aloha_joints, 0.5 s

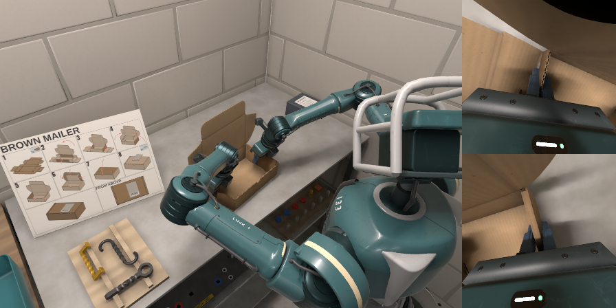R joints 106 29 -112 100 -100 65 -108, 530 -98 30, 38 3 -92, 5 -100 -2, 14. L joints 112 25 -122 95 -88 65 -96, 523 121 17, 26 7 -96, 28 -96 0, 3. Torso joints 314. Base. Camera -59 533 825, 57 -48 -67, -65 -76 0
[1.946, 0.430, -2.123, 1.665, -1.529, 1.130, -1.669, 0.02, 1.852, 0.505, -1.958, 1.743, -1.737, 1.128, -1.890, 0.13, 0.314, 0.000, 0.000, 0.000]

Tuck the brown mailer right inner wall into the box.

[1.903, 0.428, -2.135, 1.649, -1.533, 1.096, -1.698, 0.00, 1.854, 0.493, -1.958, 1.721, -1.732, 1.140, -1.894, 0.00, 0.312, 0.000, 0.000, 0.000]
